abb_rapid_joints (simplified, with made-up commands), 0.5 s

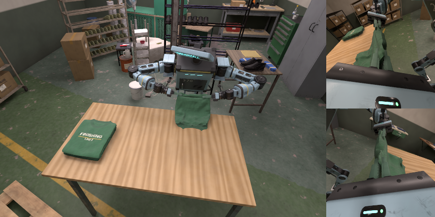R joints 111 76 -94 137 -26 25 -114, 360 -109 156, 5 97 -22, 85 7 53, 7. L joints 112 71 -95 136 -27 24 -113, 361 91 153, 0 -98 -22, -84 12 -54, 8. Torso joints 339. Base. Camera 1595 -114 1045, -75 -9 -65, -13 99 1
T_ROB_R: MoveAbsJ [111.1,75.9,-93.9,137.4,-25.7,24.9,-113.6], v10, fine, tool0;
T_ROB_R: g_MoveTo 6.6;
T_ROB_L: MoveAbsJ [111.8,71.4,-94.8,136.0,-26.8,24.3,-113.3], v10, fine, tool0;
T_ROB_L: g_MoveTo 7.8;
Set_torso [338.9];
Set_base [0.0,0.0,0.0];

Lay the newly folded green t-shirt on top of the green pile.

T_ROB_R: MoveAbsJ [116.3,78.8,-91.0,139.8,-9.8,24.7,-107.2], v150, fine, tool0;
T_ROB_R: g_MoveTo 4.3;
T_ROB_L: MoveAbsJ [114.0,73.5,-88.6,138.7,-13.4,23.2,-104.8], v150, fine, tool0;
T_ROB_L: g_MoveTo 6.2;
